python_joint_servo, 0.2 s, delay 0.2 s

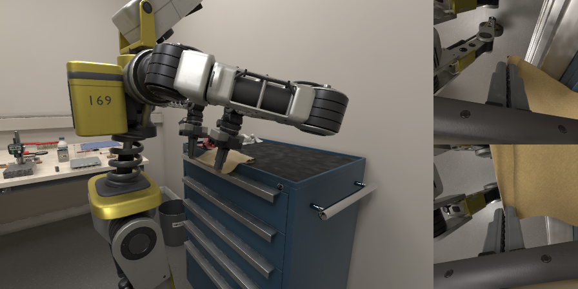R joints 72 41 -86 130 -93 83 -3, 262 -78 404, -21 17 -96, 98 4 -21, 2. L joints 81 49 -95 133 -90 77 -9, 262 118 404, -21 -17 -96, 98 -4 -20, 2. Torso joints 483. Base. Camera -117 -626 614, 55 81 -20, 83 -56 0
right.servo_j([1.254, 0.707, -1.502, 2.261, -1.621, 1.453, -0.059])
right.gripper.move(0.002)
left.servo_j([1.408, 0.863, -1.665, 2.315, -1.565, 1.342, -0.160])
left.gripper.move(0.002)
torso.move(0.483)
base.move(0.000, 0.000, 0.000)

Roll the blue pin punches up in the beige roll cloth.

right.servo_j([1.249, 0.708, -1.506, 2.249, -1.629, 1.448, -0.073])
right.gripper.move(0.003)
left.servo_j([1.401, 0.862, -1.670, 2.304, -1.576, 1.337, -0.168])
left.gripper.move(0.005)
